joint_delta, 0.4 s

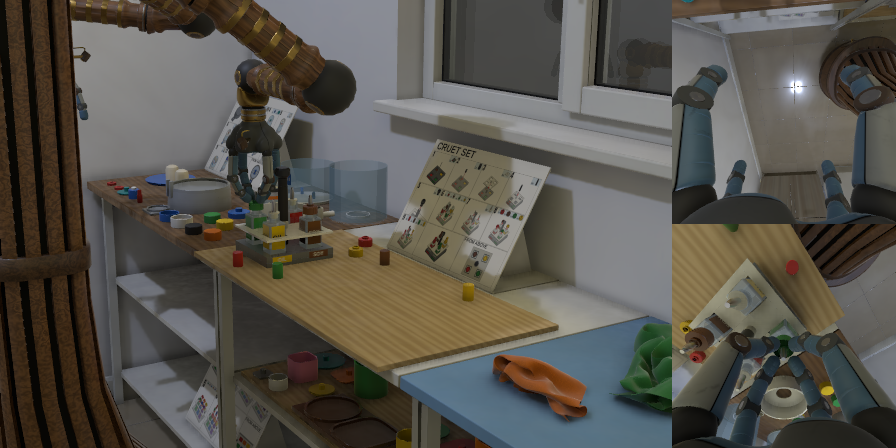R joints 21 52 -102 108 50 -91 -5, 453 89 157, 0 0 -100, -10 100 0, 24, tips 0 -22 179, 22 0 179, 0 22 179, -22 0 179. L joints 20 68 101 131 -66 -96 -20, 111 655 310, 0 0 -100, 66 -75 0, 195, tips 0 110 179, 110 0 179, 0 -110 179, -110 0 179. Torso joints 561. Base. Camera -548 -2062 698, 48 84 -25, 87 -49 0

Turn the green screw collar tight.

R497503491492501512458499t500500499i500500500m500499500r500500500
